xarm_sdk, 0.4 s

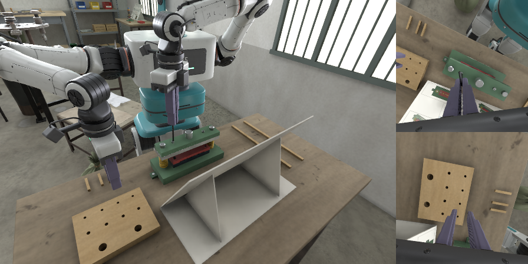R 409 -309 108, 0 -1 -100, -99 -17 0, 25. L 331 -106 207, 0 0 -100, -66 75 0, 4. Base. Camera 836 -284 539, -72 38 -58, 44 90 4
right.set_servo_cartesian([409.3, -308.5, 107.9, 179.9, -0.4, -80.1])
right.set_gripper_position(169)
left.set_servo_cartesian([331.2, -106.2, 207.4, -179.9, 0.2, -138.6])
left.set_gripper_position(28)
base.move(0.0, 0.0, 0.0)

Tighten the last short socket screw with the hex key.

right.set_servo_cartesian([409.6, -308.6, 107.6, 179.9, -0.3, -80.1])
left.set_servo_cartesian([331.3, -108.3, 202.4, -179.8, -0.1, -191.1])
left.set_gripper_position(0)
